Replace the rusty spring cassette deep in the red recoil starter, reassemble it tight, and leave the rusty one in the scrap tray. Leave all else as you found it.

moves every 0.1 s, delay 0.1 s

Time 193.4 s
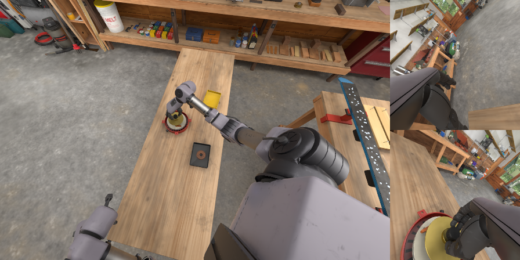C565 R471679358501600501413501451027t515527623i522569625m505570624r489540565l473538558e545634311 L400663214496597477597509521096t515512623i526395624m505394625r484394622l460398603e480647174

R500498500499454500500i500496500m500497501r500499501l500500501
R500499499498466500500t500503500i500499500m500496500
R500499499499492499500t500501500i500498500m500499500
R500499500500520499500t501509497i500494498m500496498r500500499l500500499
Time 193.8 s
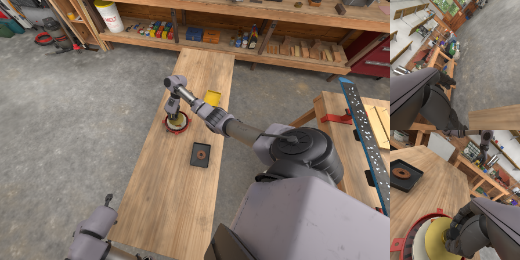C565 R470679358499600500454499411024t515528625i522567626m505566625r489540566l473538559e527622318 L400663214496597477597509521096t515512623i526395624m505394625r484394622l460398603e480647174

R502501499500541499500t501518494i499490497m500492497r500500497l500500497
R501501499499552500500t502524491i499487496m500489495
R500501499499556501500t503522493r500500497
R500501499500557501500m500489496r500500497l500500498
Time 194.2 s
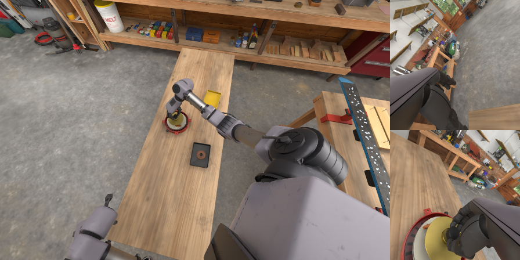C565 R471679358501600500411501453020t514531623i522566625m505565625r489540563l473538557e541631314 L400663214496597477597509521096t515512623i526395624m505394625r484394622l460398603e480647174

R499500499500556501500l500500498
R499500499500557501500t504521493r500500497l500500498
R499500500501557501500r500501497l500501498
R499500500501558500500
